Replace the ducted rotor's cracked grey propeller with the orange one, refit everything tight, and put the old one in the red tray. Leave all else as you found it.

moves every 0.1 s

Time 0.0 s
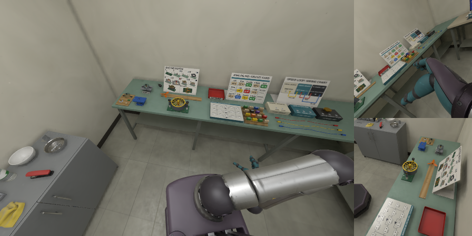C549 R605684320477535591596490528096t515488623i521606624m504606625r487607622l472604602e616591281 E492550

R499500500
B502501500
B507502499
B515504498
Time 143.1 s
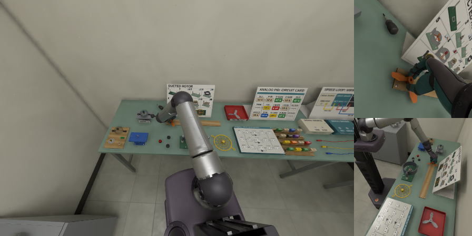C552 R487715414521598503529491595018t516527625i525560626m506560625r490540566l479539559e506594349 E490552

Rt500510498i499497499m500497500
Rt500514497i499495498m500495499r500500498l500500498
R501500498t501517496i498494497m500494498r500500497l501500497
R501493498i498493497m500493497r500500497
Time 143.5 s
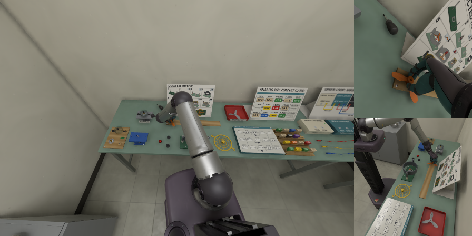C552 R487715414521598503529491595016t515529625i524560626m506560625r490540564l479539558e506594349 E490552

R502483499t501515496r500500497l501501497
R502469499r500500497
R503456497
R508443492r500500497l500500498
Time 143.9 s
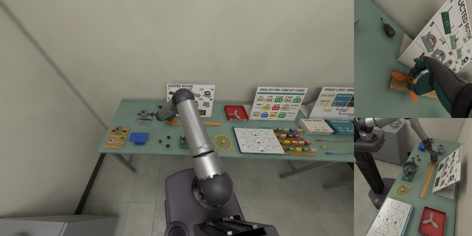C552 R487708413521598503529491595016t515529625i524560626m507560625r490540560l479540555e508588348 E490552

R514436485
R525437474
R535446463m499493497r500501498l500501498
R545461453
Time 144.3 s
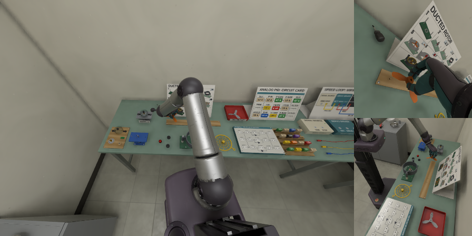C552 R493689407521598503529491595016t515529625i524560626m506560625r490540558l479540553e515569341 E490552

R551475447
R555487443r499501499l500501499
R556494441
R556498440
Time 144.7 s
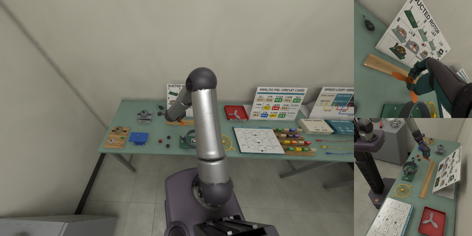C552 R509683391521598503529490595016t515529625i524560626m506560625r490542556l478542551e521556333 E490552

R556500440r500502499
R556500440
R554502442e528488489
R548509448e528498500
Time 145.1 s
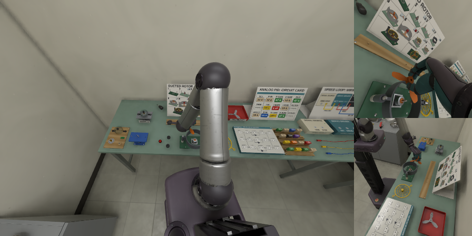C552 R523683375521598503529491595016t515529625i524560626m506560625r490543555l478542551e528550328 E490552

R539518458
R525524472
R514526485
R505521493
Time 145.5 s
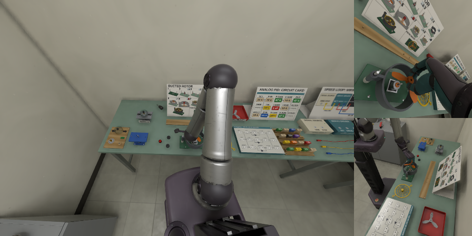C552 R535690362521598503529491595016t515529625i524560626m506560625r490543555l478542551e534555332 E490552

R502514497
R501507498
hold
R501501499
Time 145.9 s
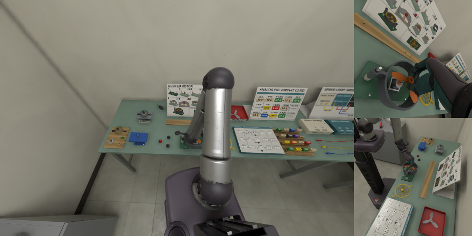C552 R536693362521598503529491595016t515529625i524560626m506560625r490543555l478542551e535558336 E490552

hold
hold
R501504499501500499500
R501508499
R501511499
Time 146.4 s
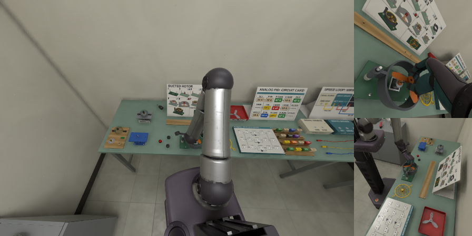C552 R536694362522598503529490595016t515529625i524560626m506560625r490543555l478542551e535560337 E490552

R501511499
R500510499
R500508498
R500506498
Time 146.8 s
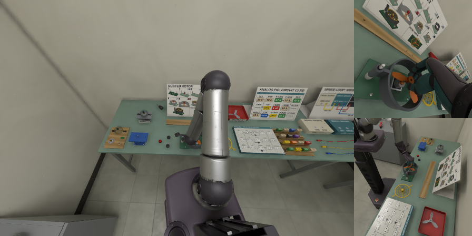C552 R536698362522598503529490595016t515529625i524560626m506560625r490543555l478542551e534563339 E490552

R500504498
hold
hold
hold
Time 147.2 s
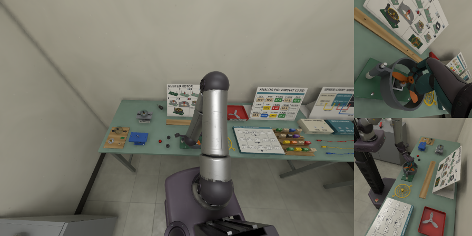C552 R536699361522597504529490595016t515529625i524560626m506560625r490543555l478542551e534565340 E490552

R501504499
R501508499
R501513499
R501515499
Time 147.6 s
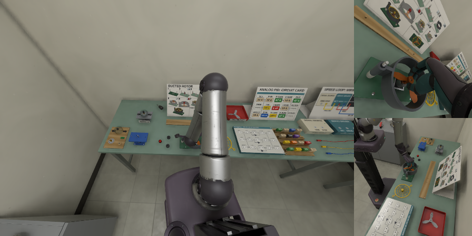C552 R536701361522598503529490595016t515529625i524560626m506560625r490543555l478542551e534567342 E490552

R501514499
R500511499
hold
hold
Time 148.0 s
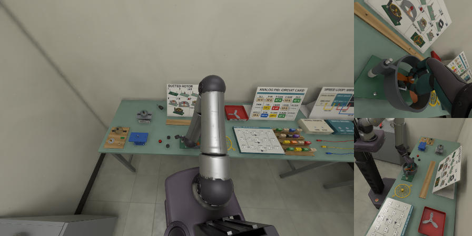C552 R536704361522597504529490595016t515529625i524560626m506559625r490543555l478542551e534571344 E490552

Rt500514496m500495498
hold
hold
Rt500507498i499496499m500497499
Rt501500500i500500501m500499500
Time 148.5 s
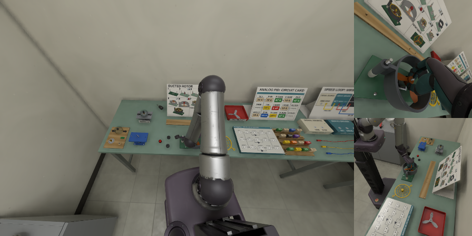C552 R536704362522597504529490595016t515529625i524560626m505560625r490543555l478542551e534571344 E490552

Rt500498500i500502500m500502500
R501500499t500496500i500504499m500505500
R501498499t500491499i500512499m500512500r500499502l500499501
R501492499t500487499i500517499m501517500r500496503l501497503
